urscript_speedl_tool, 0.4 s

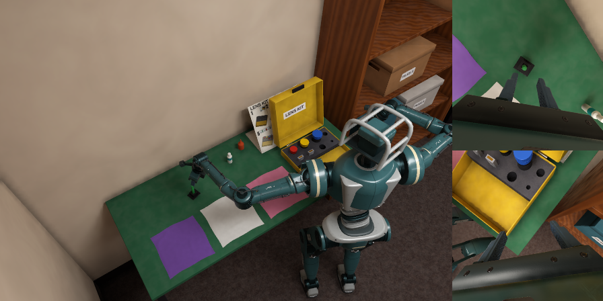R 656 1588 1427, -43 90 8, 17 0 99, 90. L -277 1628 1161, -26 96 10, 37 0 93, 40. Base. Camera 1764, -5 77 64, 100 7 0

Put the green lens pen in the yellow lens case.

speedl(in_tool([0.000, 0.000, 0.000, 0.00, 0.00, 0.00]), a=5) # right
rq_move(47) # right
speedl(in_tool([0.004, -0.003, 0.014, 0.01, 0.00, -0.02]), a=5) # left
rq_move(169) # left
set_base([0.000, 0.000, 0.000])
